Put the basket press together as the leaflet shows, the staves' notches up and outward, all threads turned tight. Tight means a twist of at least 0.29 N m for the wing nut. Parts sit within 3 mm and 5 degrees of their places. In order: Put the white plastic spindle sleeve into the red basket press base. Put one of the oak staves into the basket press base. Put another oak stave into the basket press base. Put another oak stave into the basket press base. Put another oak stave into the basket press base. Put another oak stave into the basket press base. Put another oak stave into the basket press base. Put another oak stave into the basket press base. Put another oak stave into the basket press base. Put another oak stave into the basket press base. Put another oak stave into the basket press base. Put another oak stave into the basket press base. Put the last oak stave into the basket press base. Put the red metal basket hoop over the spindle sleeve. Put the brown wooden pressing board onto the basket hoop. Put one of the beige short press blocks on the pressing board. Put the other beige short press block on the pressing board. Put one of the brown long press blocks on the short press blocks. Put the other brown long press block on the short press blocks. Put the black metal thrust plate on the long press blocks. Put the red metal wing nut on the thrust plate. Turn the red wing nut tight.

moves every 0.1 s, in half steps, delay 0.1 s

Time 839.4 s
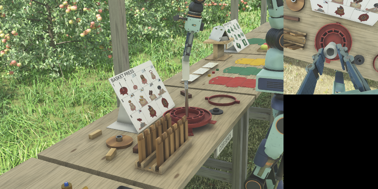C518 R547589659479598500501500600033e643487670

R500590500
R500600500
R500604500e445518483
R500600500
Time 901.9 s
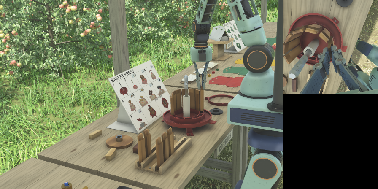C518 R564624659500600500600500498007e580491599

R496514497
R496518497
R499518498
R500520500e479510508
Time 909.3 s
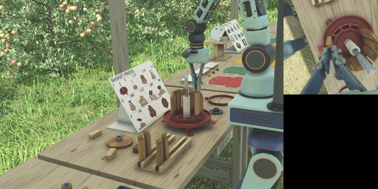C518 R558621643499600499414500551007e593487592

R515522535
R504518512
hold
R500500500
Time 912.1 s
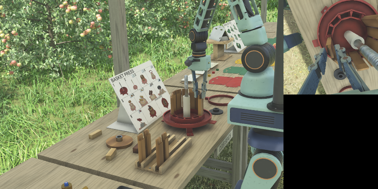C518 R561631650502600499414502551024e583491602

R466470459
R445484434500500500500
R430496412
R421502403
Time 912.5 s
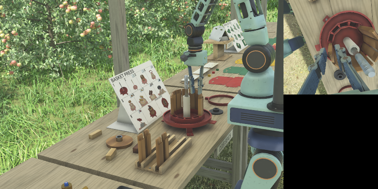C518 R554625641501600499414501551024e587489595

R420502401499500503503
R422502402499500503503
R422502402498500501503
R421502403
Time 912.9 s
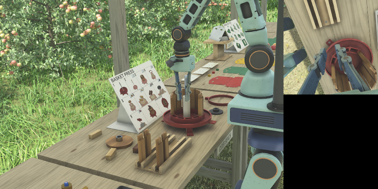C518 R537625620501600500414501551027e585488589

R421502403
R420502401
R421502403e456516466
R421500403499498503500
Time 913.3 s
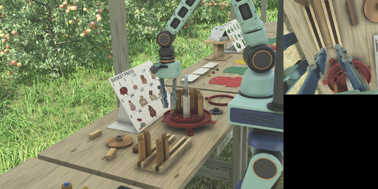C518 R519625599501600500414501551027e576491583

R421502403
R426506409
R433510419
R458518447
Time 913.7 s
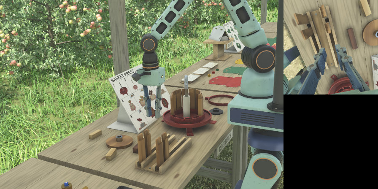C518 R502626577501600501414500551027e565496575

R479526475
R495518494
hold
R500500500
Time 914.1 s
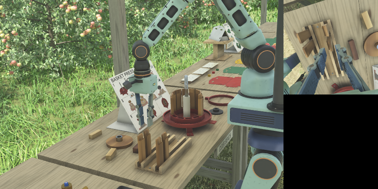C518 R496630570501600500414500551027e559500572

hold
R500504500
R502518499
R502534499
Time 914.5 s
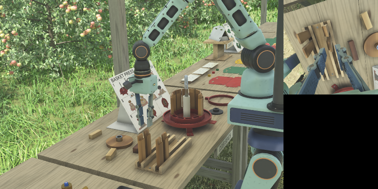C518 R496631570500600500414500551027e559500572

R500542500
R500540500
R500524500
hold
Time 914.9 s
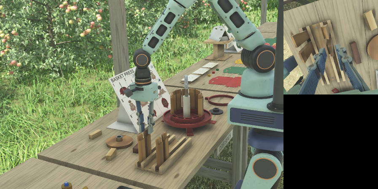C518 R496639569500600500414500551027e554503572

hold
R501500502498500501473
hold
R500500500500500500500
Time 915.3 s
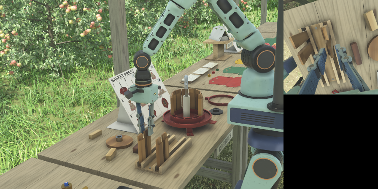C518 R496640570500600499414500551024e554503572

hold
hold
hold
hold
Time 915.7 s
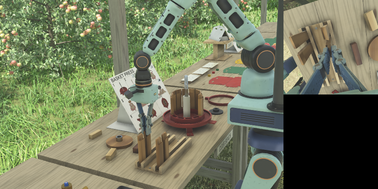C518 R496640570500600499414500551007e554504572

hold
R500480500
R502460504
R514452520500504500500
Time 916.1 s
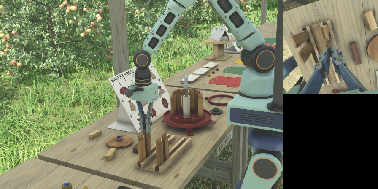C518 R496637570500600499414500551007e555503572

R531456540500508500500
R554466569500514500500e551468522
R572478591499518498500e555470526
R579486601499522498500e554474533
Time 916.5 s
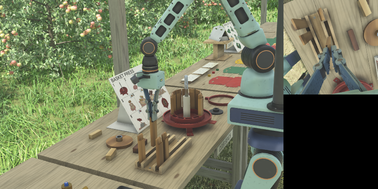C518 R505628581499600499418500557007e565496576

R582486607502522499500
R583484604502520499500
R583486604501520497500
R580486603501522497500
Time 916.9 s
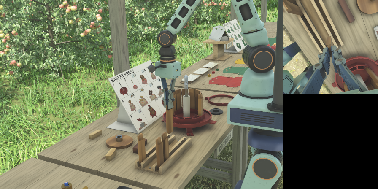C518 R523625604499600499428500570007e578490583

R581486605503522496500
R584484606504522498500
R583486604502520499500
R579488601502520499500
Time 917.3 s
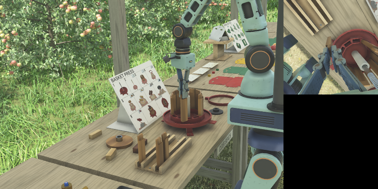C518 R541622626499600499441500581007e588488588

R570494592501518497500
R547510564503512496500
R523524533504506498500
R505518511502502499500
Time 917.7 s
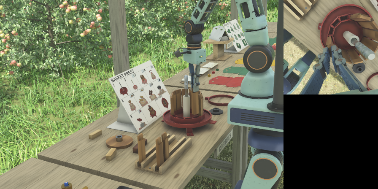C518 R555622643500600499450500587007e589488593

R501506502
hold
hold
R500506500
R500512500
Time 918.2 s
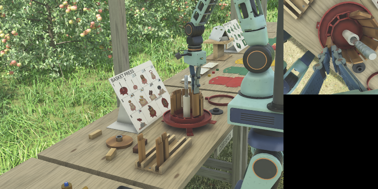C518 R555624644500600500451500587007e587489594

R500516500
R500518500
R501522502
R501524502
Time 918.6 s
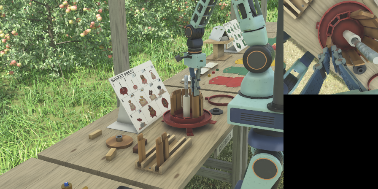C518 R555627643500600500451500587007e585490596

R500522500
R500518500
R500512500e483504502
hold
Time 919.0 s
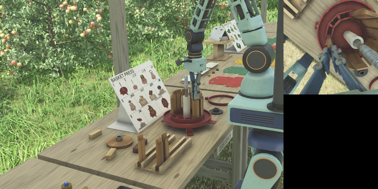C518 R555632644500600500451500587007e581491599

hold
R500502500
R500502500500500500517
hold
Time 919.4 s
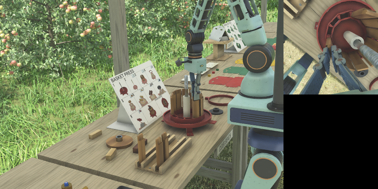C518 R555632644500600500451500587007e580491598

hold
hold
hold
hold
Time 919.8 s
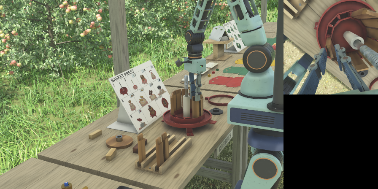C518 R555633644500600500451500587024e580491598

R500482500
R498464496
R488462475500496500500
R473472446500490500500
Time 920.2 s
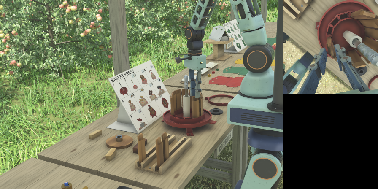C518 R554628643500600500450500587024e583490596

R458486416500484500500
R447496394500482500500
R442502384500480500500
R441502382500478500503
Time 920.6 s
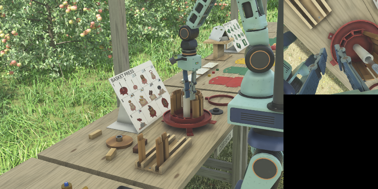C518 R545625623500600501440500580024e589487589

R444502383497480499500
R444502383497480499500
R442502384498478501500
R442502384498478501500
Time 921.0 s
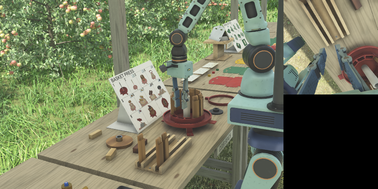C518 R532625598501600501428500570027e587488583

R442502384496480502500
R442502384496480502500
R444504387498480501500e458518461
R450510400498482501500e457520459
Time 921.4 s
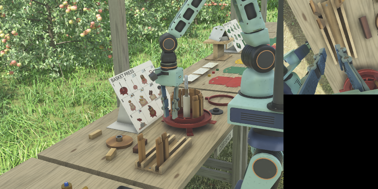C518 R519626572500600501418500557027e579490577

R464520433498488501500
R484526468498494501500
R495520489
R497506499
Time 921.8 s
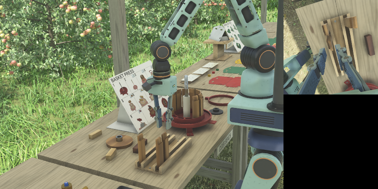C518 R513630560501600501414500551027e571494569

hold
hold
R500518500497500499500
R500536500
